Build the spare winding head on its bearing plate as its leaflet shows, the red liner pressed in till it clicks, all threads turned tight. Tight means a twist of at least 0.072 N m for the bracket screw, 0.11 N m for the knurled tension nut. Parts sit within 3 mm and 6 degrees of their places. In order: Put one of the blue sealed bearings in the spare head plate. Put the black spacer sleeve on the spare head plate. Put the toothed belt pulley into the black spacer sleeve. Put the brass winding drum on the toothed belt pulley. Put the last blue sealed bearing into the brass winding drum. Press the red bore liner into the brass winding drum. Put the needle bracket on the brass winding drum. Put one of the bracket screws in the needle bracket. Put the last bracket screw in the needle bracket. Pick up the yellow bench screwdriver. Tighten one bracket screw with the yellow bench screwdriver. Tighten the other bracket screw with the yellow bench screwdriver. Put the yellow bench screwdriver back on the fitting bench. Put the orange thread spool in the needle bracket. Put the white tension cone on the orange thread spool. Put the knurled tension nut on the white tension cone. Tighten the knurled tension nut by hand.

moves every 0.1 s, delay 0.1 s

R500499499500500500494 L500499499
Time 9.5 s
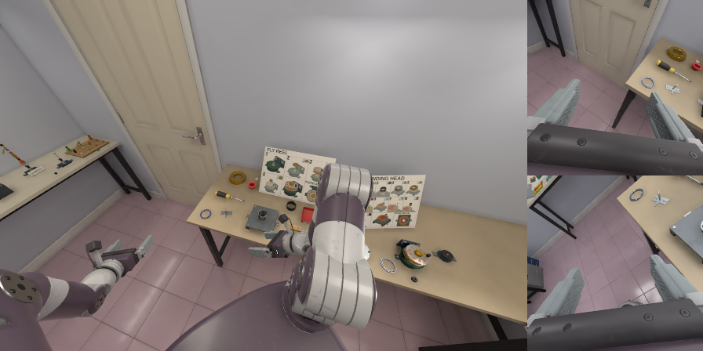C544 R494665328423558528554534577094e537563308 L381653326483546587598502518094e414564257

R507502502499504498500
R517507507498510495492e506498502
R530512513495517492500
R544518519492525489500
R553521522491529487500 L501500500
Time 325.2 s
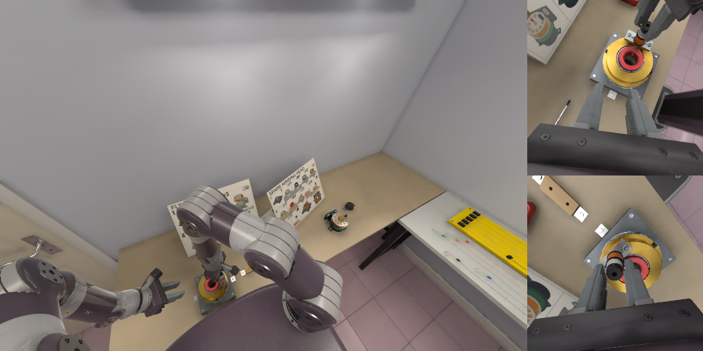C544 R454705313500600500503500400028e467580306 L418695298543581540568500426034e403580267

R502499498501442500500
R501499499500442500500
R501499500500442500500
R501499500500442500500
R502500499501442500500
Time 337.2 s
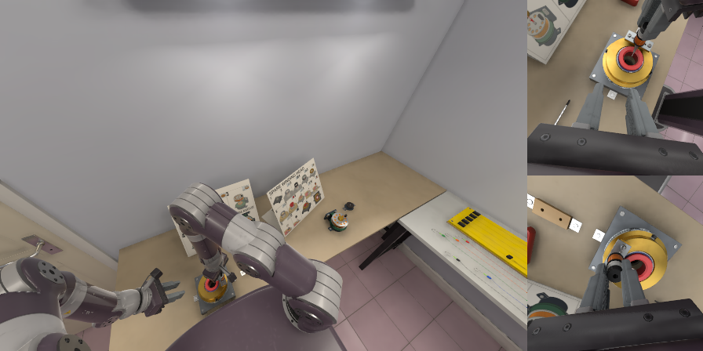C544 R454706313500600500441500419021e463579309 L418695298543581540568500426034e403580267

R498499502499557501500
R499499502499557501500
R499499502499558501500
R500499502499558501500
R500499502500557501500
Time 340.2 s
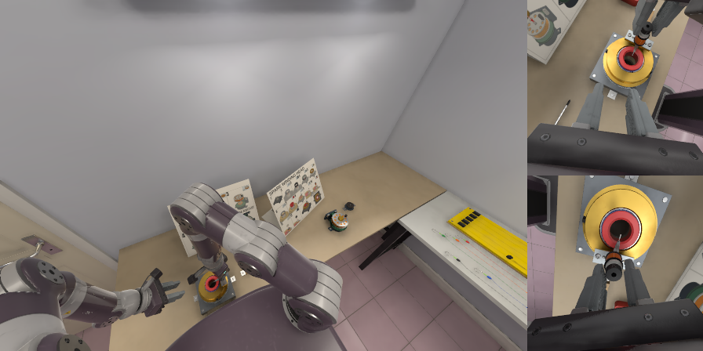C544 R454706314499600501410499543028e463579308 L418695298543581540568500426034e403580267

R501500499500443500500
R501500499501443500500
R501500499501443500500
R501499499501443500500
R501499500501443500500
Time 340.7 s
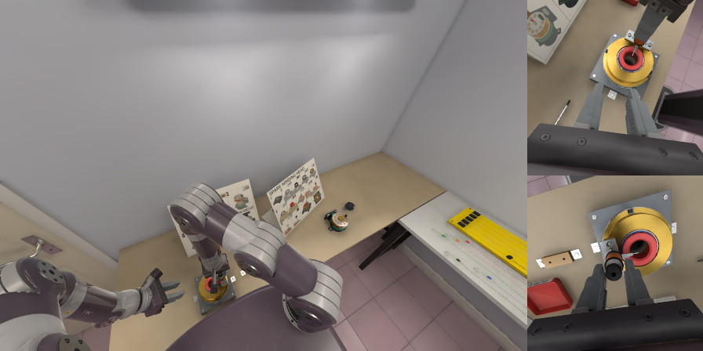C544 R453706313499600500418499443028e463579308 L418695298543581540568500426034e403580267

R502500499501443499500
R502500499501443499500
R502500498501443500500
R501499499501443500500
R501499499501443500500
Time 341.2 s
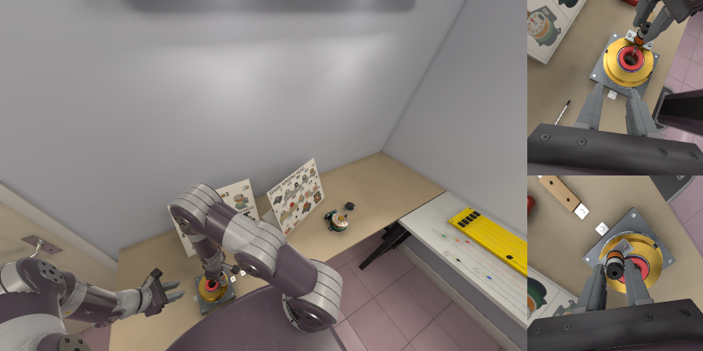C544 R453706313499600500509500400028e463579308 L418695298544581540568500426034e403580267

R502499499501443500500
R502500499501443500500
R501499499501443500500
R501499500501443499500
R502499500501443499500
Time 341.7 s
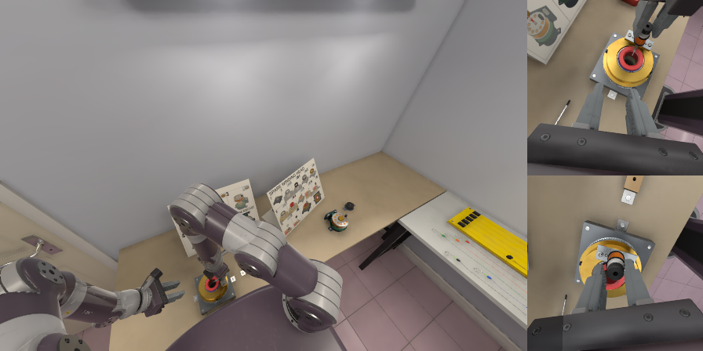C544 R454706313499600501591501459028e463579308 L418695298543581540568500426034e403580267

R502499499501443500500
R501499499501443500500
R501499500501444500500
R501499500501443500500
R501499500501443500500
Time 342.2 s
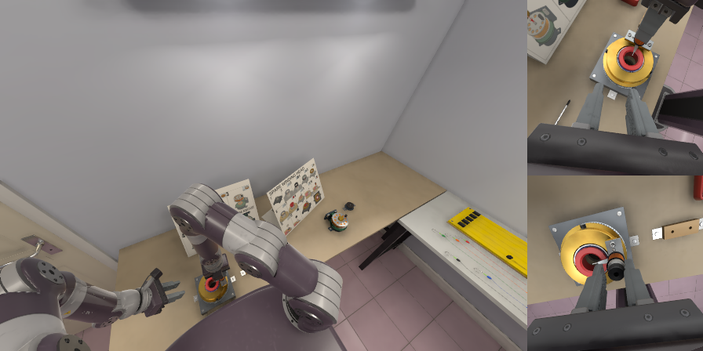C544 R454706313499600501581500558028e463579308 L418695298543581540568500426034e403580267

R502499500501443500500
R502499500501443500500
R502500500501446500484
R501500499500464500500
R501500499500486500500
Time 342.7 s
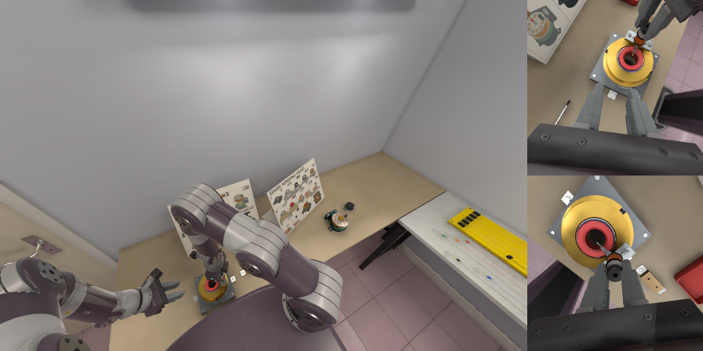C544 R454706313499600500501500600021e463579308 L418695298543581540568500426034e403580267

hold
R501500499500503500500
R501500499500522500500
R501500499499544500500
R501500499499556500500
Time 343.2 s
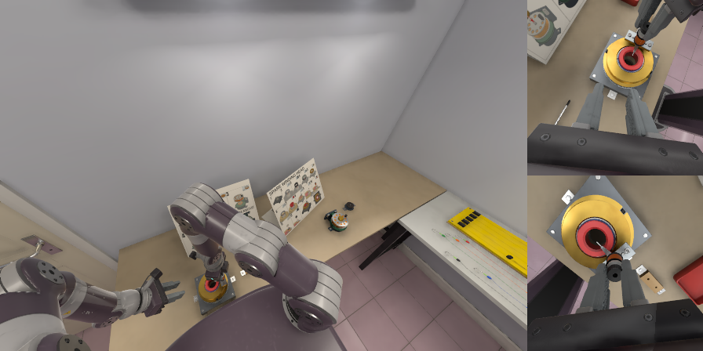C544 R454706313499600501529500596021e463579308 L418695298543581540568500426034e403580267

R501500498499559501500
R501500498499559501500
R500500498499558501500
R500500498499558501500
R500500498499559501500
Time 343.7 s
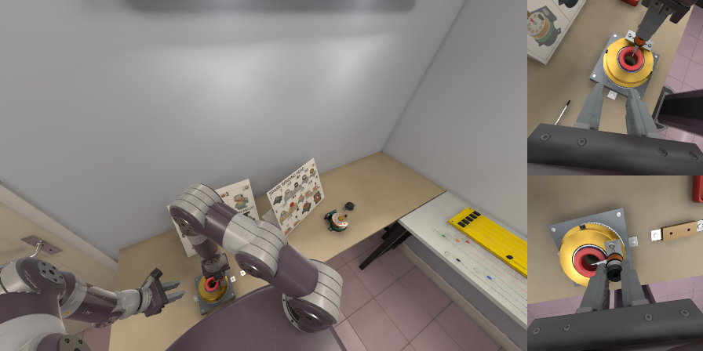C544 R454706313500600501598500521021e463579307 L418695298543581540568500426034e403580266

R499500499499559502500
R499500499499559502500
R499500499499558502500
R498500499499558502500
R498500500499559502500
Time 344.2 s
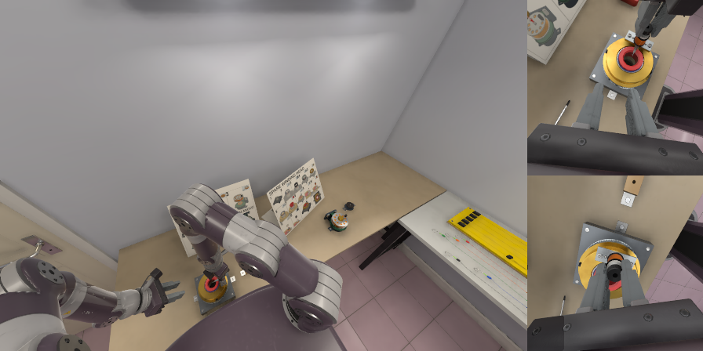C544 R453706313500600501567501426021e463579308 L418695298543581540568500426034e403580267

R500500500499559501500
R500500500499559501500
R500500500499558501500
R500500500499559501500
R500500501499559500500
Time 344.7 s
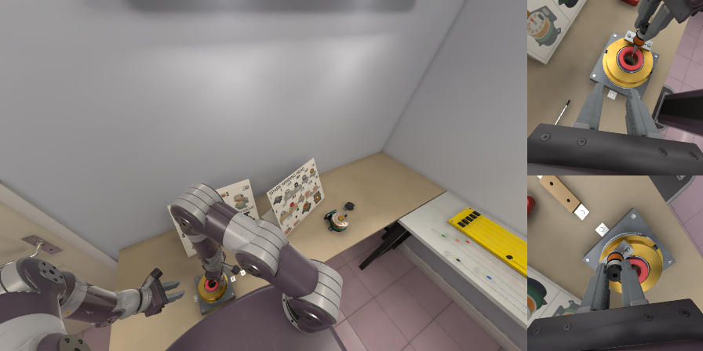C544 R454706313499600500468500405020e463579308 L418695298544581540568500426034e403580267

R500500501499559500500
R501500501499558500500
R501500501500558501500
R501500501499559501500
R501500501499559501500
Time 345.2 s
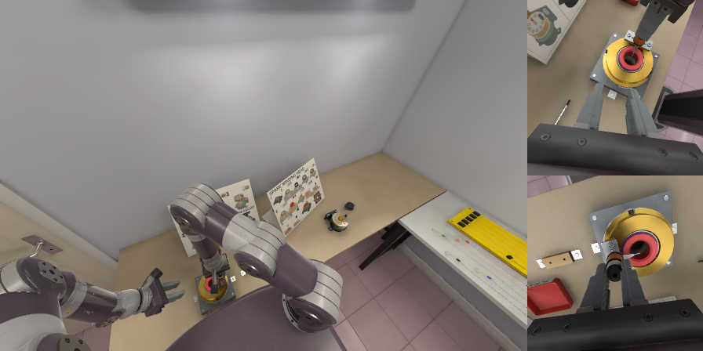C544 R454706314499600500402499483020e463579309 L418695298544581540568500426034e403580267

R502500501499558501500
R502500501500558500500
R502500501500558500500
R502500500499559500500
R502500500499556501500
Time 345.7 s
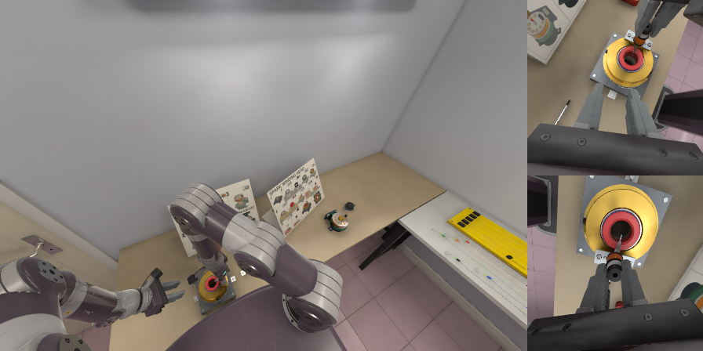C544 R454706313499600500436500577020e463579309 L418695298544581540568500426034e403580267

R503500500500537500500
R503500500500515500500
hold
hold
R502500500500508500500
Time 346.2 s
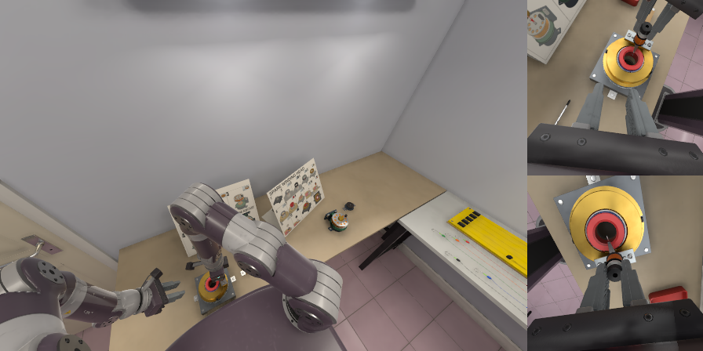C544 R454706313499600500465500594020e463579309 L418695298544581540568500426034e403580267

R502500499500515500500
R502500499500518500500
R502500499500518500500
R502500499500518500500
R502500499500518500500
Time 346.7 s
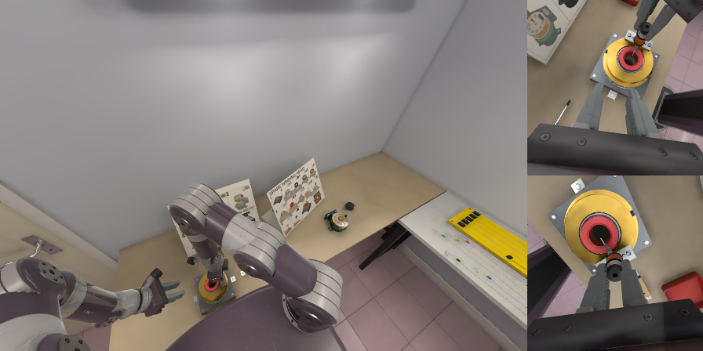C544 R454706313499600501495499600020e463579308 L418695298544581540568500426034e403580267

R502500499500519500500
R502500499499519501500
R502500499499518501500
R502500499500518500500
R502500499500518500500
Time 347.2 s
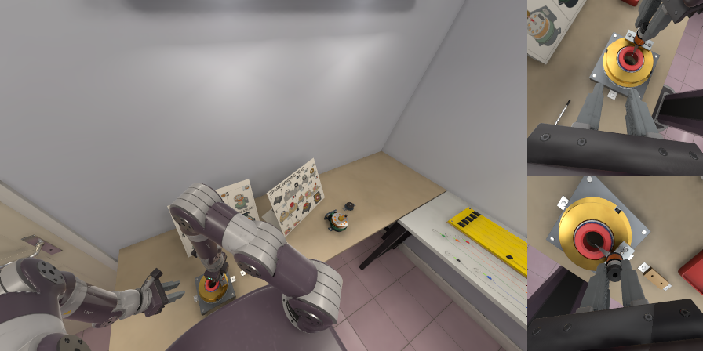C544 R454706313499600500528500596020e463579308 L418695298543581540568500426034e403580267

R502500499500517500500
R502500499500511500500
hold
hold
R501500499500500500510
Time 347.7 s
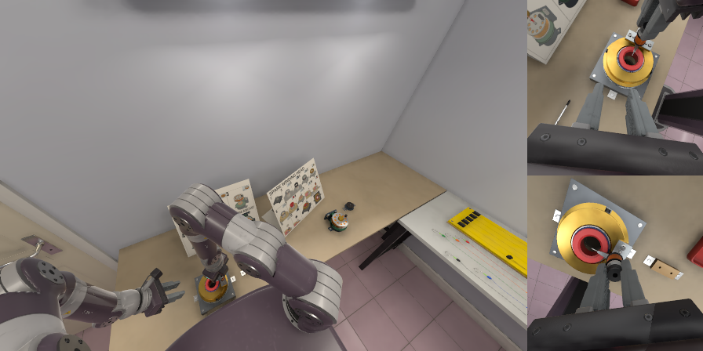C544 R454706313500600500543500590020e463579308 L418695298543581540568500426034e403580267

R501500499500500500508
hold
R502499500
R502499500500497500500
R502499500500478500500
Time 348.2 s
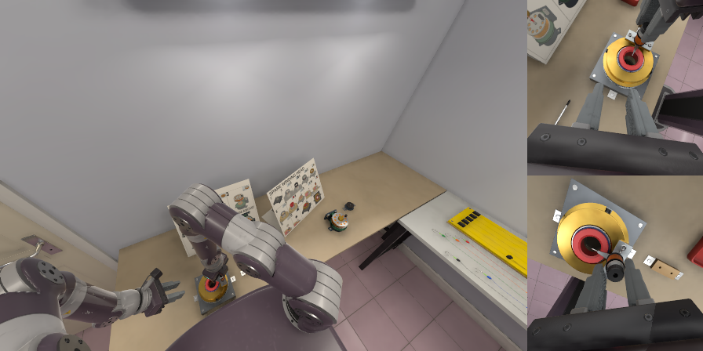C544 R454706313500600500542500591028e463579308 L418695298543581540568500426034e403580267

R502499500500457500500
R501499500500445500500
R501499500501443500500
R501500500501444500500
R501500500501444500500
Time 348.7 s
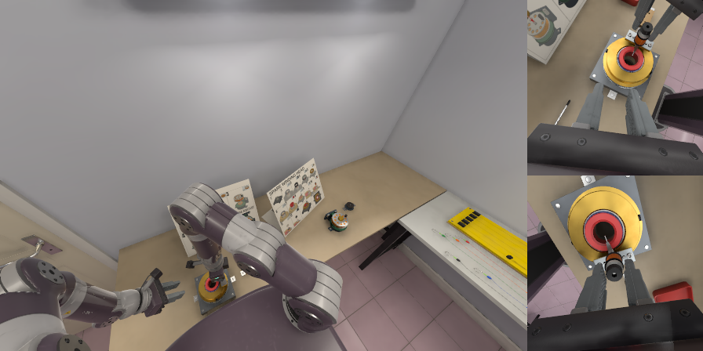C544 R454706313499600500453499588028e463579308 L418695298543581540568500426034e403580267

R502499500500444500500
R501499500501444500500
R501500499501445500500
R501500499501445500500
R501499499501444499500
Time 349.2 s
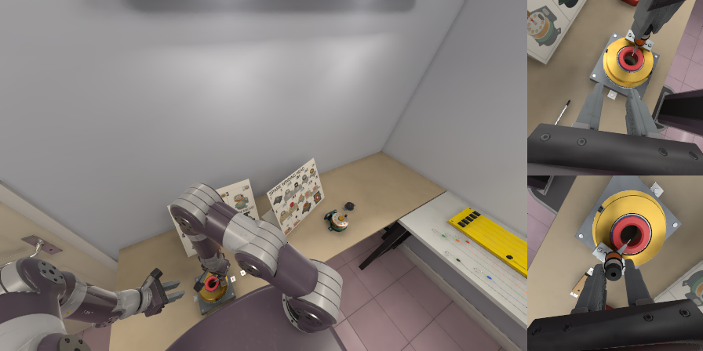C544 R454706313499600500400499505028e463580308 L418695298544581540568500426034e403580267

R501499500501444499500
R501500499501444499500
R502500499500448499484
R501499499500467500500
hold
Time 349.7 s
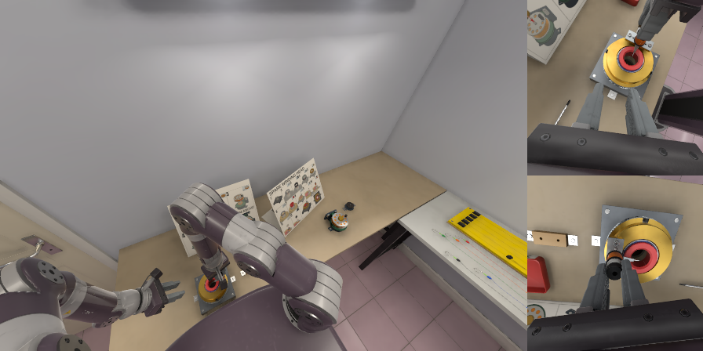C544 R454706313500600500434500425021e463579308 L418695298543581540568500426034e403580267

hold
hold
hold
R502499499500508500500
R502499500500516500500
R501499500500520500500
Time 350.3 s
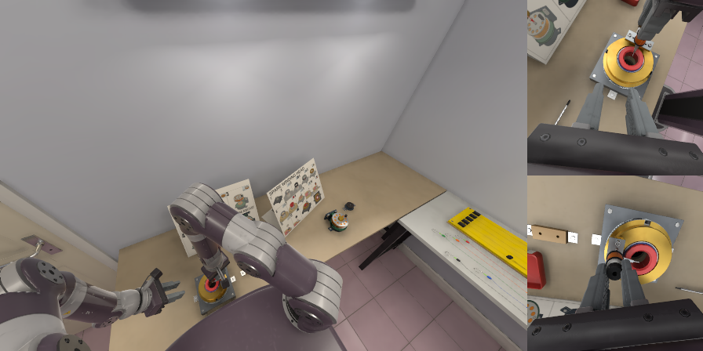C544 R454706313499600500427500432020e463579308 L418695298543581540568500426034e403580267

R501499500500520500500
R502499499500520500490
R501499499500520500500
R501499500500520500500
R501499500500520500500
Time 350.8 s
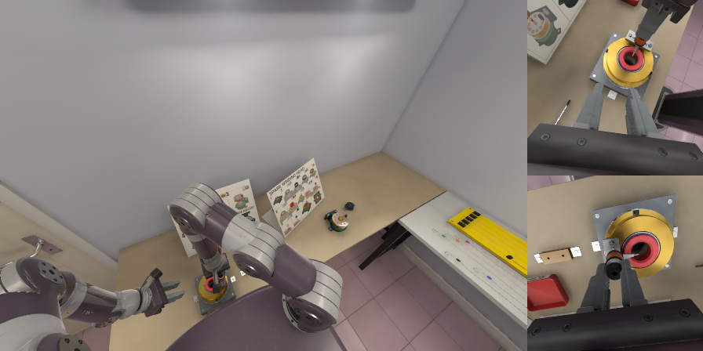C544 R454706313499600501408500462020e463579308 L418695298543581540568500426034e403580267

R501499500499520500500
R500499500499519500500
R500499500500515501500
R500499501500510501500
R501499500500500500500
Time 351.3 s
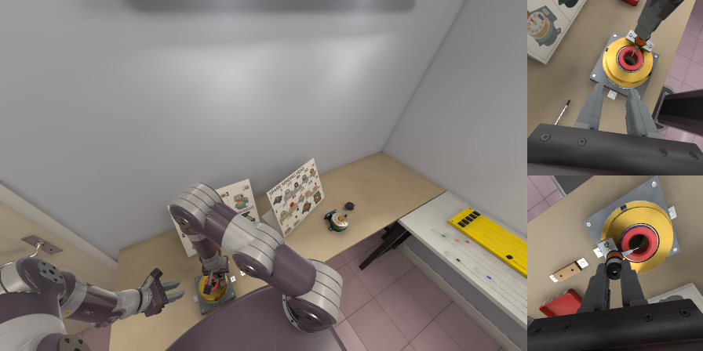C544 R454706313500600500401500489020e462579309 L418695298543581540568500426034e403580267

hold
hold
hold
hold
R501499499500500500500
R502499499500505500500
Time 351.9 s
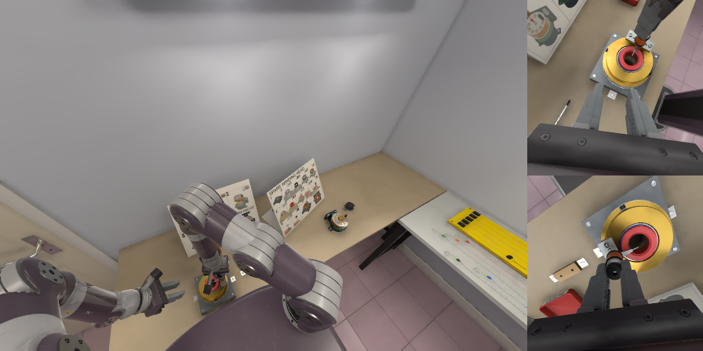C544 R454706313500600500401500487020e463579309 L418695298543581540568500426034e403580267

R502499499500511500500
R502499500500512500500
R502499500500509500500
R501499501500505500500
hold
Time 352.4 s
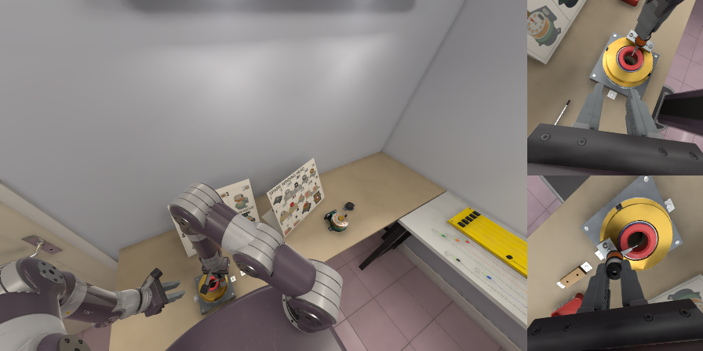C544 R454706313500600500400500500020e463579309 L418695298544581540568500426034e403580267

hold
R501499501500498500500
R501499502500495500500
R500500502500493500500
R500500501501493501500
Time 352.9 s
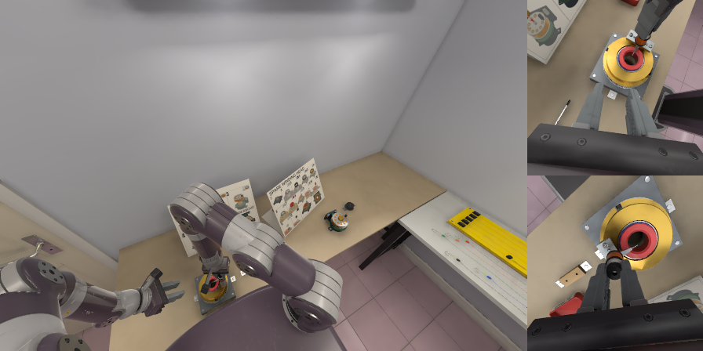C544 R454706314500600500400500495020e463579309 L418695298543581540568500426034e403580267

hold
hold
R501500500500499500512
hold
hold
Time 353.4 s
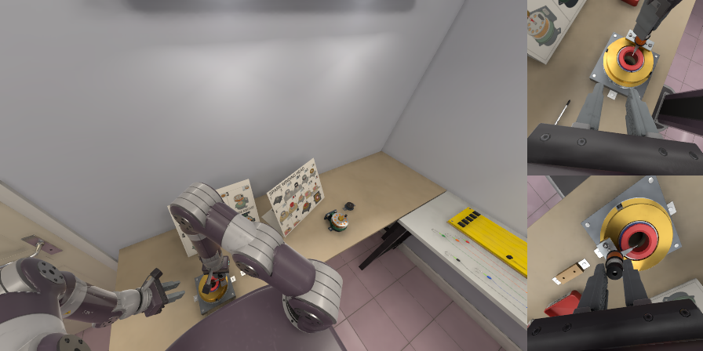C544 R454706314500600500400500492032e463580309 L418695298543581540568500426034e403580267

hold
R501498500
R502492500499501501500
R504485500499502500508
R509486502499504500500
R513491503498507499500
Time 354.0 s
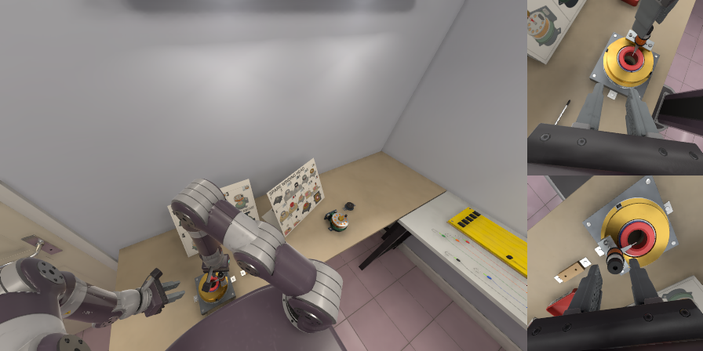C544 R455702314499600499400499495040e465575310 L418695298544581540568500426034e403580267

R516495503496509499500
R516496503496510500500
R516496503496510501500
R518496503496510501507
R530494506493517502500
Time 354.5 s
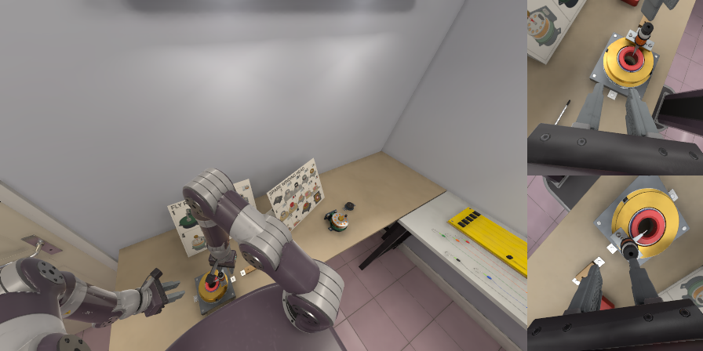C544 R463699316499600492401500512047e471573315 L418695298544581540568500426034e403580267

R542491510490526503508
R549490512489531504500
R550491513488532505504
R549492513489533506500
R548493514490533507500
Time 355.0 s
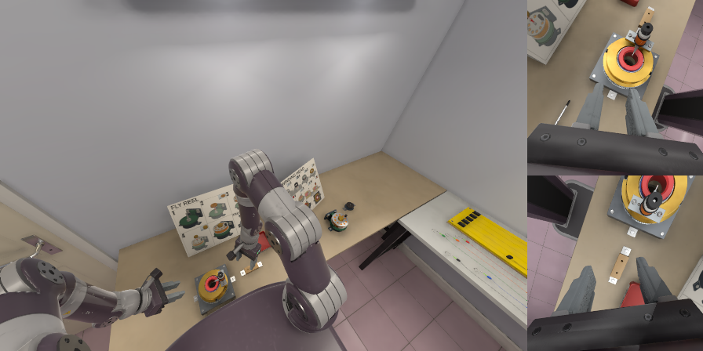C544 R485695323481596478421499561059e498570332 L418695298544581540568500426034e402580266

R548495514491533508500
R548497515492532509500
R548498516493532510500
R548499517494533511500
R546499517496532511500
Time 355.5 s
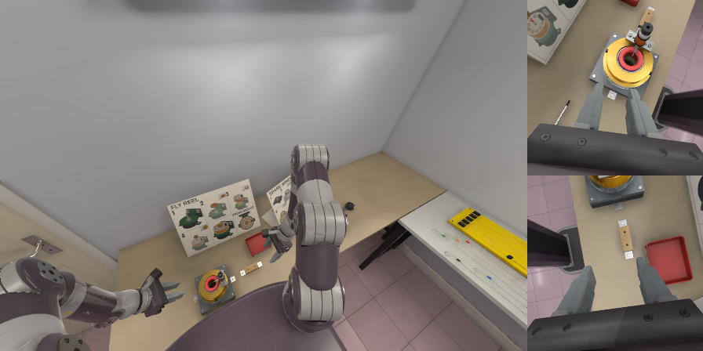C544 R509693331452586485469499595059e537574340 L418695298544581540568500426034e402580266

R543498517497529511500
R534498513499522508500
R522499508500515505500
R511500503500508502500
hold
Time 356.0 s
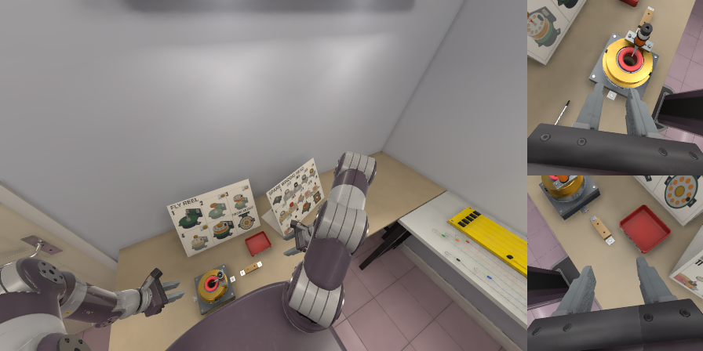C544 R523693337438579503505500600059e559578336 L418695298543581540568500426034e402580267

R500499500
R499499500500500500500
R500499499
hold
hold
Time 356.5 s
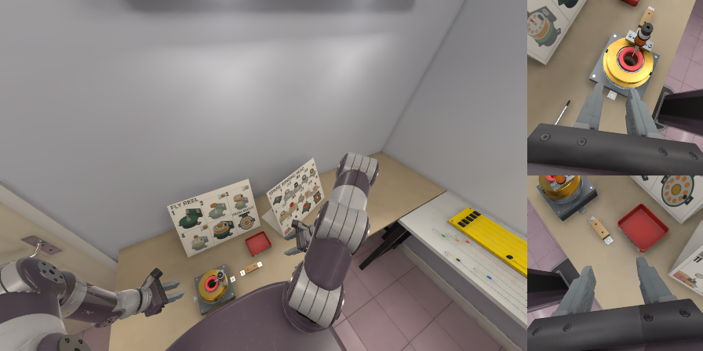C544 R524693338438579503505500600059e560578336 L418695298543581540568500426034e402580267

hold
hold
hold
hold
hold
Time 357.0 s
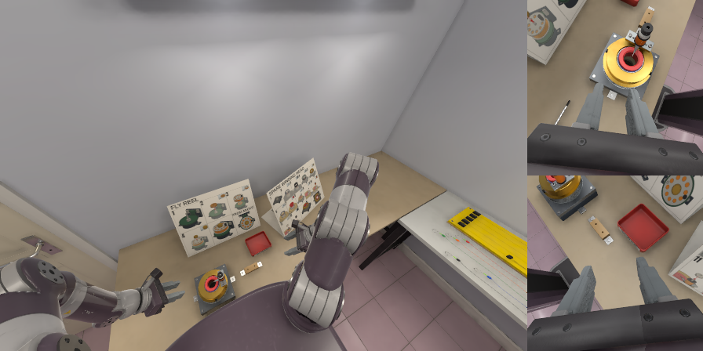C544 R524693338438579503505500600059e560578336 L418695298543581540568500426034e402580267

hold
hold
hold
hold
hold
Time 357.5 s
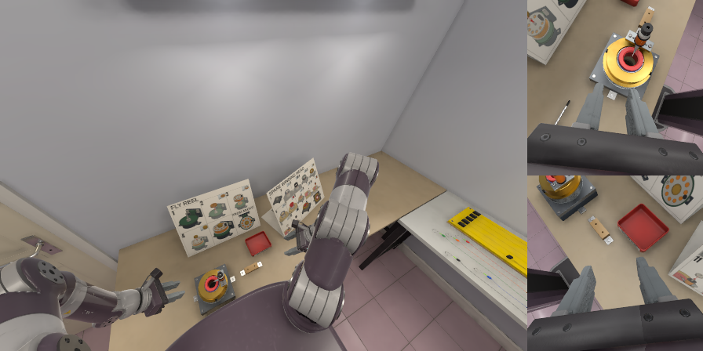C544 R524693338438579503505500600059e560578336 L418695298543581540568500426034e402580267

done
